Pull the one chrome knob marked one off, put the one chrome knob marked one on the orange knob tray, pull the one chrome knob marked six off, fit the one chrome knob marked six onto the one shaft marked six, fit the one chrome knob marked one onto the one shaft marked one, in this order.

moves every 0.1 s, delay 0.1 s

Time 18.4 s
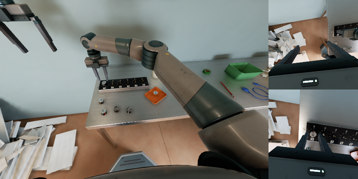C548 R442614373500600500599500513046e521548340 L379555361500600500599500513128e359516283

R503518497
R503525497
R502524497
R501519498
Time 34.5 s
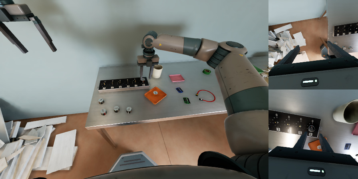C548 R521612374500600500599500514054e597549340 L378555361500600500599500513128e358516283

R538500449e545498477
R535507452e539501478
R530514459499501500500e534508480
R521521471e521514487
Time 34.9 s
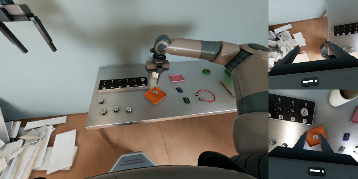C548 R533613359499600501599500514054e613548333 L378554361500600500599500513128e358516283

R512524484e512516493
R505520493e503511498
hold
R501504499
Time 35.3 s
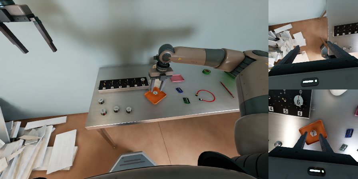C548 R537621353500600500599500513054e619553329 L378555361500600500599500513128e358516283

hold
hold
hold
R500500499
hold
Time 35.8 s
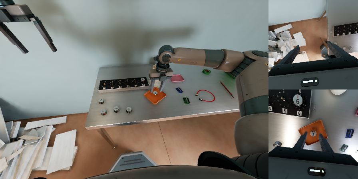C548 R537621353500600500599500513054e619553329 L378555361500600500599500513128e358516283

hold
hold
R500500499
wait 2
R501509499
R502518499
R502522499
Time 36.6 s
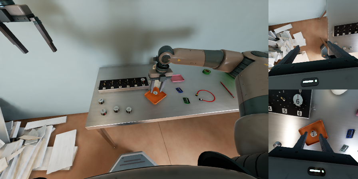C548 R537624353500600500599500513054e619555329 L378555361500600500599500513128e358516283

R501519499
R501511499
R500505499
hold
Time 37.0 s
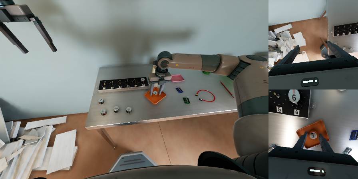C548 R537629353500600500599500513054e619558329 L378555361500600500599500513128e358516283

hold
hold
R501499499500500500460
R501499499500500500460
R501499499500500500460
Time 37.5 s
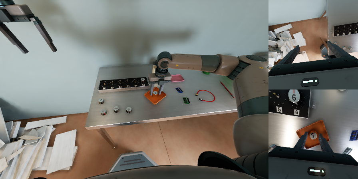C548 R537629353500600500599500513037e619558329 L378555361500600500599500513128e358516283

R500499499500501500490
R500499499500501500490
R500499499500500500490
hold
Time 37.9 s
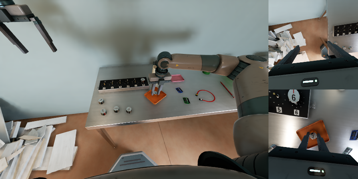C548 R537629353500600500599500512034e619558329 L378555361500600500599500513128e358516283

hold
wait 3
R501489499
R501477499
R499463500
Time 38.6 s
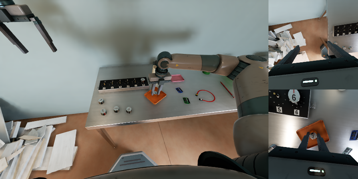C548 R537629353500600500599500513034e619558329 L378555361500600500599500513128e358516283

R494456501
R478460504
R460468507e461481523
R444482510e445487530
